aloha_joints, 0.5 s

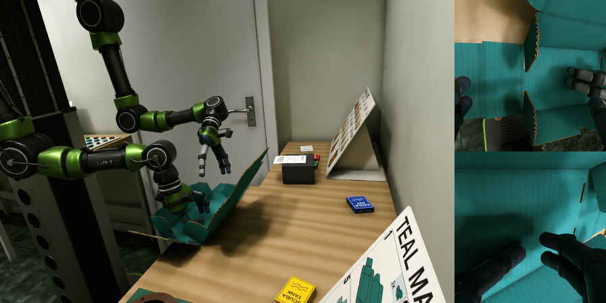R joints -24 3 86 -9 -82 -62, 490 9 823, 18 57 -80, -6 82 57, 14, tips 0 -13 143, 12 18 147, -12 18 147. L joints 11 -1 98 62 -99 79, 481 147 908, 19 -36 -92, -12 -93 34, 125, tips 0 72 146, 12 -70 147, -12 -70 147. Torso joints 718. Base. Camera 894 -593 1247, -41 86 -31, 91 39 -13
[0.194, -0.023, 1.719, 1.078, -1.730, 1.376, 0.99, 0.000, 0.072, 0.146, 0.012, -0.070, 0.147, -0.012, -0.070, 0.147, -0.410, 0.053, 1.498, -0.149, -1.424, -1.085, 0.11, 0.000, -0.013, 0.143, 0.012, 0.018, 0.147, -0.012, 0.018, 0.147, 0.718, 0.000, 0.000, 0.000]

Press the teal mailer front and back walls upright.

[0.330, 0.027, 1.548, 1.184, -1.541, 1.953, 1.00, 0.000, 0.084, 0.140, 0.012, -0.083, 0.141, -0.012, -0.083, 0.141, -0.410, 0.056, 1.481, -0.146, -1.415, -1.085, 0.28, 0.000, -0.034, 0.149, 0.012, 0.018, 0.147, -0.012, 0.018, 0.147, 0.717, 0.000, 0.000, 0.000]
